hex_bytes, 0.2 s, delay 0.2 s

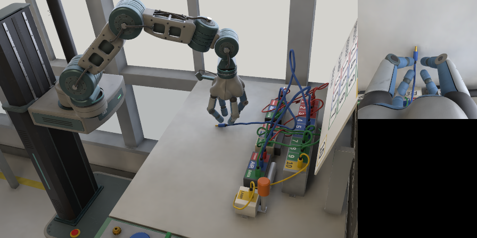R 75 723 978, -3 100 1, 96 2 29, 28, tips 0 -24 158, 24 0 158, 0 24 157, -24 0 157. Base. Camera 1634, -7 59 81, 99 12 0

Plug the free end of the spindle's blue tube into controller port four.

8007FD805800800800D2E800800800800800800800800800800800800800800800
